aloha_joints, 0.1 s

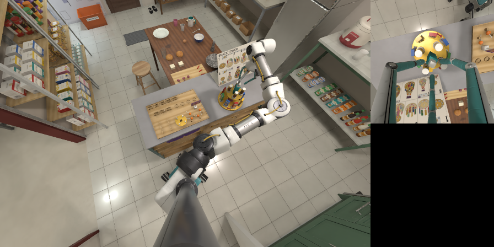R joints 69 120 -64 80 102 -96 -58, 118 -840 261, 5 2 -100, 93 38 5, 48, tips 0 -30 199, 27 15 199, -26 15 199. Torso joints 402. Base. Head -50 68. Camera 21 -57 1042, 24 -28 -93, -76 -65 0
[1.203, 2.086, -1.120, 1.405, 1.775, -1.679, -1.009, 0.28, 0.000, -0.030, 0.199, 0.027, 0.015, 0.199, -0.026, 0.015, 0.199, 0.402, 0.000, 0.000, 0.000, -0.865, 1.186]

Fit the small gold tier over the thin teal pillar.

[1.190, 2.089, -1.105, 1.404, 1.780, -1.685, -1.008, 0.28, 0.000, -0.030, 0.200, 0.028, 0.015, 0.200, -0.026, 0.015, 0.199, 0.406, 0.000, 0.000, 0.000, -0.864, 1.186]
